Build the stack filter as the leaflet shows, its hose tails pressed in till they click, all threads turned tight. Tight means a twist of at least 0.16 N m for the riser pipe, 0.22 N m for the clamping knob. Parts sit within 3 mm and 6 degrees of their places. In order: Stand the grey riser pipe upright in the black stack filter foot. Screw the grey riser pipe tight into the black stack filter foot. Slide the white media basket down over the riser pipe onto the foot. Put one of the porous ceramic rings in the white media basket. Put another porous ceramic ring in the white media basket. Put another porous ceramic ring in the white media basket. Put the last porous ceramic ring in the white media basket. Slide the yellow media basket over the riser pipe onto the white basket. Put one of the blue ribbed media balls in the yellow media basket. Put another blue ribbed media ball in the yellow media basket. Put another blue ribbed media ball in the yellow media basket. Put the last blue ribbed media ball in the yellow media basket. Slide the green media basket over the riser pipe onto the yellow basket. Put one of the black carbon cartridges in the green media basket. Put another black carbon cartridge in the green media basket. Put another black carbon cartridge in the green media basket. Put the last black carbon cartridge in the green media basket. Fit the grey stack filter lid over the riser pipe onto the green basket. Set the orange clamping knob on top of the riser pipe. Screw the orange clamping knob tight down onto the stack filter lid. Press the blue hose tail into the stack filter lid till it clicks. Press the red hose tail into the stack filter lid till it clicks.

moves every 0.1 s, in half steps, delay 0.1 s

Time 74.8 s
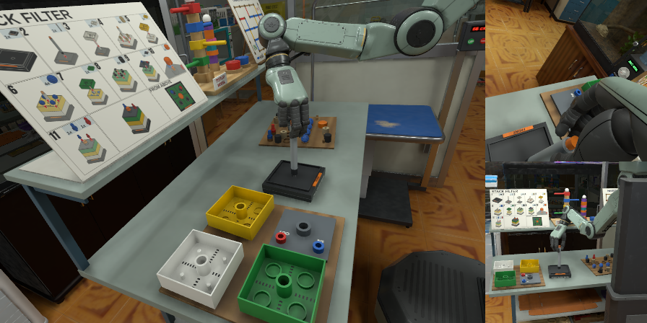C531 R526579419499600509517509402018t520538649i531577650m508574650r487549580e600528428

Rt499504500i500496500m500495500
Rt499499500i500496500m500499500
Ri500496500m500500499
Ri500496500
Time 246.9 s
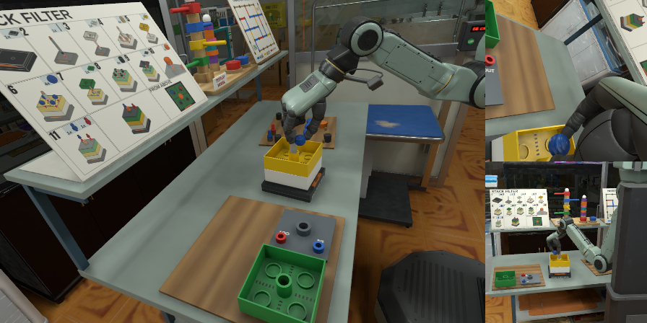C531 R528585409494596527403501475013t520535648i520579650m508554576r487551567e640561412

R502546500
R502530500
R500512500
hold
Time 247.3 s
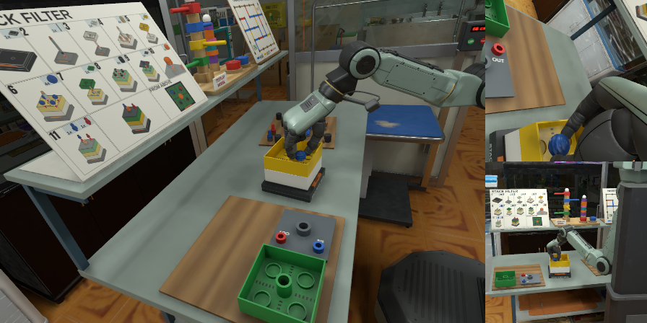C531 R528593409493596526403500475013t520535648i520579650m508554576r487551567e642562412

hold
R498506500
R498514500
R500516502
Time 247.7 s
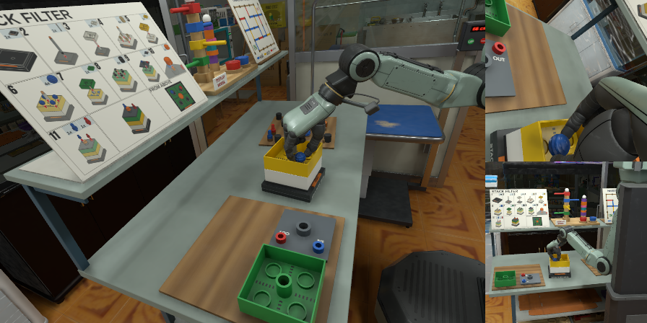C531 R528595409493596526403500475013t520535648i520579650m508554576r487551567e642562412

R500512502
R500506500
hold
hold
hold
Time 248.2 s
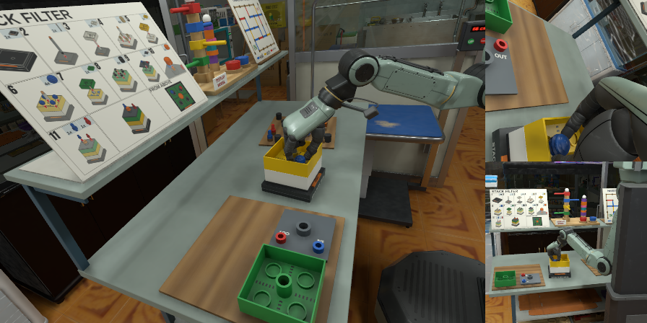C531 R528597409493596526403500475013t520535649i520579650m508554576r487551567e643562413

Rt501506499i501494499
Rt500502500i500498500
Rt500499500i500501500
hold
Rt500499500i500501500
Rt500499500i500502500
Rt501497500i500504500
Rt501497500
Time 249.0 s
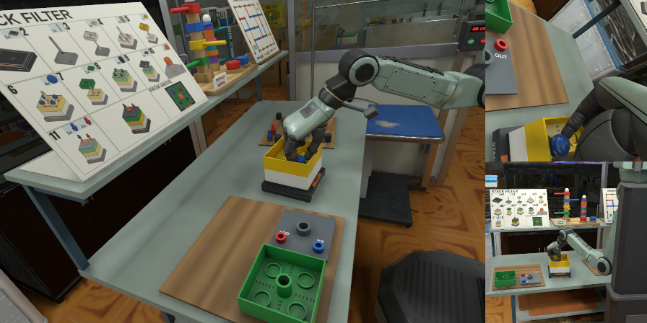C531 R528597409493596526403500475015t519533649i520580650m508554576r487551567e643562413

Rt501496500i500505500
hold
Rt501496500i499506500
R500496498
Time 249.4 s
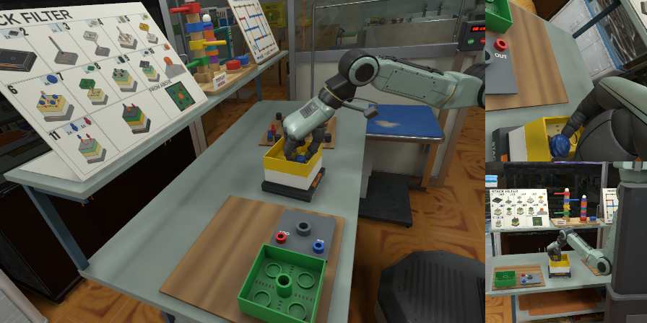C531 R528597409493596527403500475016t519532648i520581649m508554576r487551567e643562413

R500490498t501495501
R500474498t502495501i500506501
R500456500i499503501m500498514r500497512
R500434500t500503500i500499500m500498513
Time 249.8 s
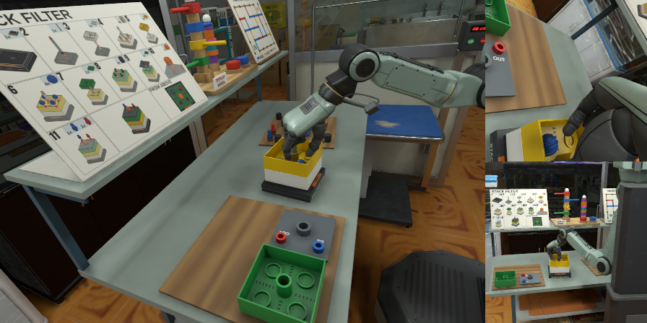C531 R528593409493596526403500475023t520528649i520587650m508554576r487551567e642562412

R500418502t500508499i501494499m500499508r500499508
R500408508t499501500i500496500m500501503r500500504
R501410516t499500500i500499500
R506426529498500498500t499497500
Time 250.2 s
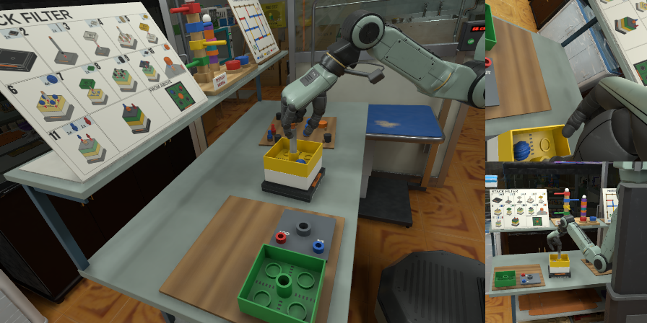C531 R528575410493596526403499475017t520532649i520583650m508552588r487548579e637560412

R509446545495500497500t500498500
R516474566495500497500t500497500
R519498584493500497500t500498500
R521522592493502497500
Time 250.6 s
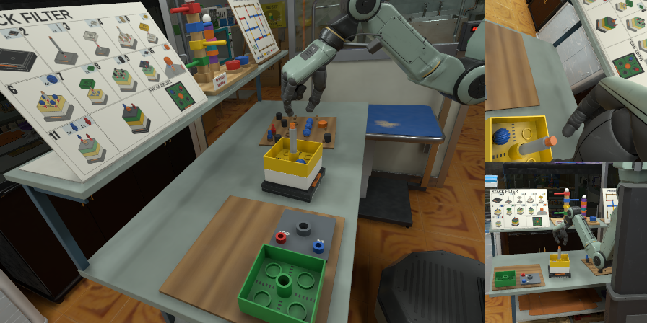C531 R531566422494597523403500475020t519529649i520584650m508553589r487548580e632559416

R519534594493502497500
R521542592493500497500
R521544592493500497500
R521542592493502497500
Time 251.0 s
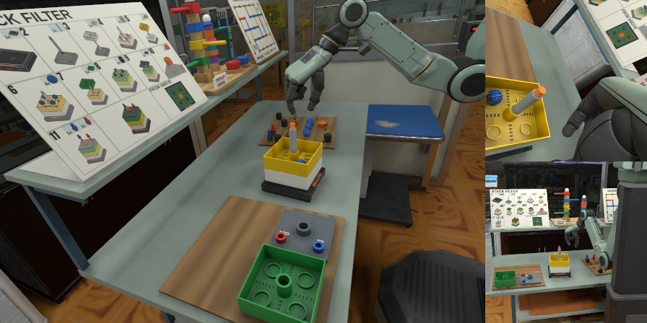C531 R536573442496598517403500475021t519528649i520584650m508553589r487548580e637560423

R521542592492502500500
R521542592492500500500
R521542592493500497500
R519542592495502497500
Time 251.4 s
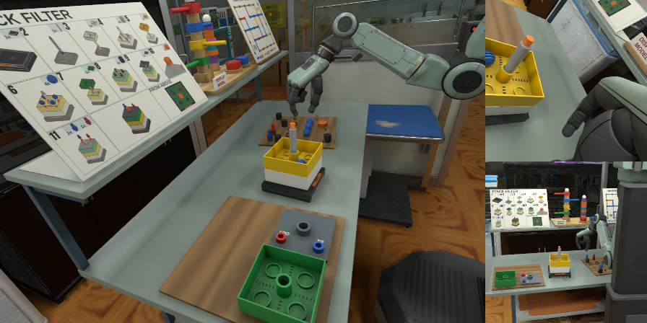C531 R541583462497599511403500475021t519528649i520584650m508553589r487548580e640560429

R519542592493502497500
R521542592493500497500
R521542594494500499500
R521542592494502499500
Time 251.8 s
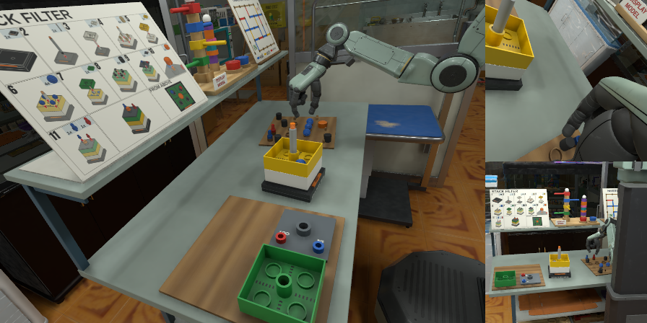C531 R546592482499600505403500476021t519528649i520584650m508553589r487548580e639558438

R520542586493502497500
R516544566
R509544543498500498500
R504538522
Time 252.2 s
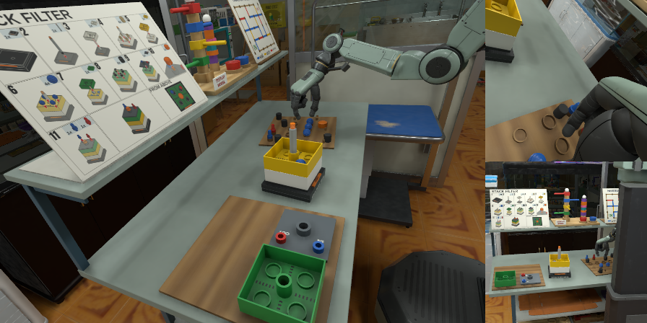C531 R550602498500600500403500476021t519528649i520584650m508553589r487548580e637555447

R501526506
R502512500
hold
R500500500
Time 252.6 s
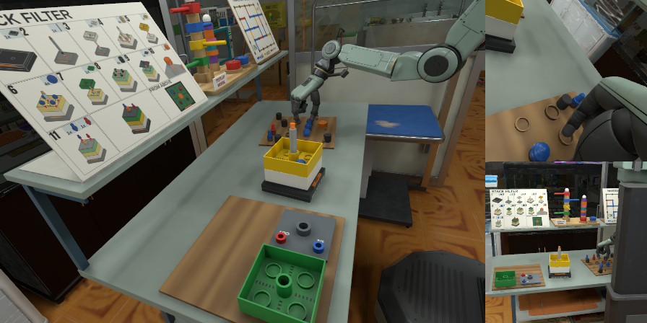C531 R550607500500600500403500476021t519528649i520584650m508553589r487548580e637554449

hold
R500502498
R500514492
R503528483
R505536483
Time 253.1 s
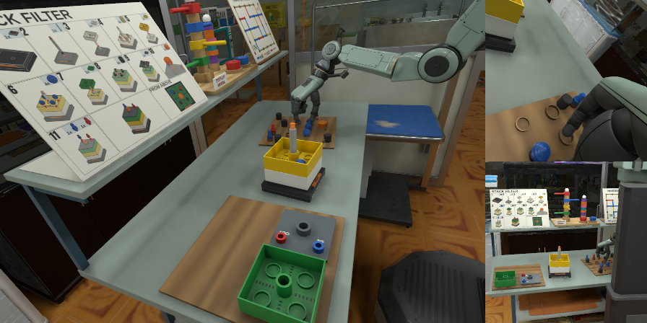C531 R550608499500600500403500476021t519528649i520584650m508553589r487548580e637554448

R501538487
R501532494
R500524498
R500514500
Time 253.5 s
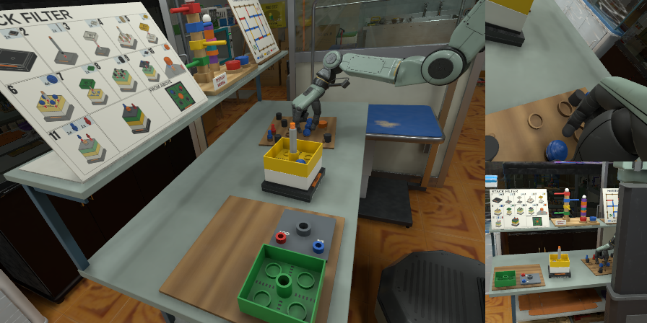C531 R551616496501600500403500476021t519528649i520584650m508553589r487548580e638555446

hold
hold
Rt500502500i500499500
Rt500505500i500496500
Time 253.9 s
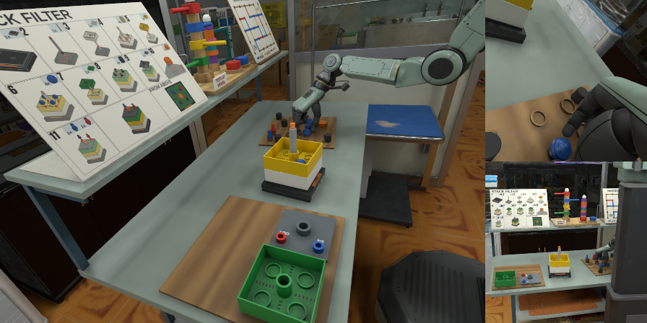C531 R551618496500600500403500476021t519528649i520584650m508553589r487548580e638555447

hold
Rt500504500i500495500
Rt500499500i501495500
Ri501495500
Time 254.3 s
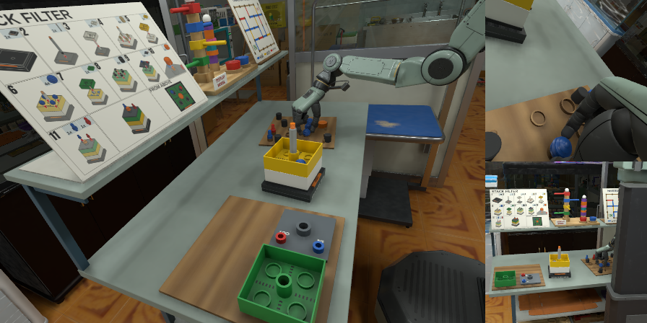C531 R551618496500600500403500476015t519532649i520580650m508553589r487548580e638555446

R500500500t500502500i500499500
Rt501508499i500497499m500500498r500501498
Rt501511498i500495498m500500496r500500496
Rt501508498i501494498
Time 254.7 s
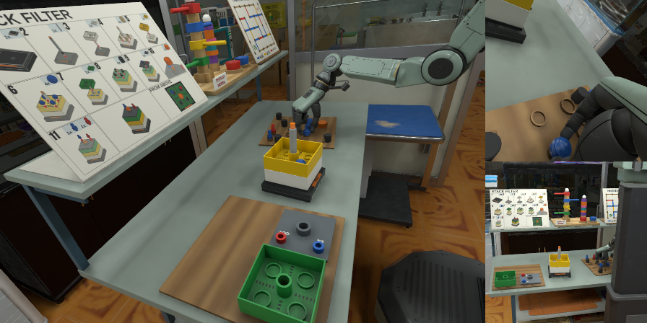C531 R551618496500600500403500476014t520533649i520579650m508553588r487549579e638555446

Rt500508498i501492498m500500496r500500496
Rm500500496r500500497
Rm500500496r500500497
R500496500m500500496r500500497
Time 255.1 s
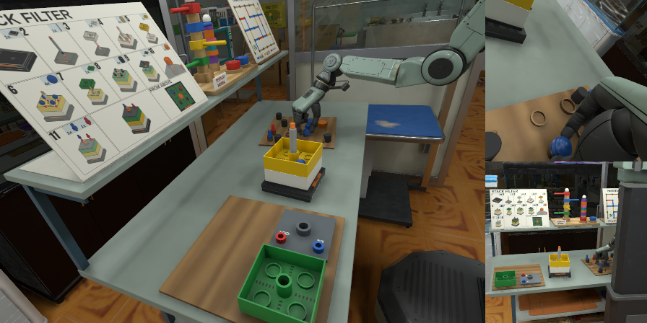C531 R551618496500600500403500476013t519534648i520579650m508553583r487548574e638555446

R500482500
R500464498m500500496r500501497
R497448495
R495438487t501508499m500501497r500501497
